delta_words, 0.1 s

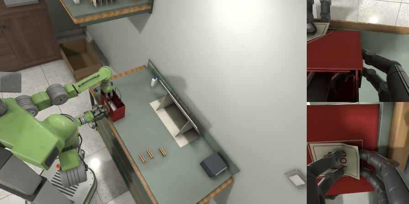R -160 1251 767, 81 8 58, -7 100 -4, 25, tips 18 -34 147, 18 7 148, -18 8 148, -18 -34 146. L -159 1217 876, 0 100 0, -59 0 81, 0, tips 19 6 146, 18 -7 146, -18 -7 146, -18 6 146. Base. Camera 2108, 12 81 57, 99 -15 0

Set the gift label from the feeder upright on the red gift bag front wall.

R right 1 down 1 away 1 tipaway 0 open 3t500500500i500503500m500503500r500500500 L left 1 down 3 near 1 tipaway 0t500479487i500532479m500530481r500470481 B500500500
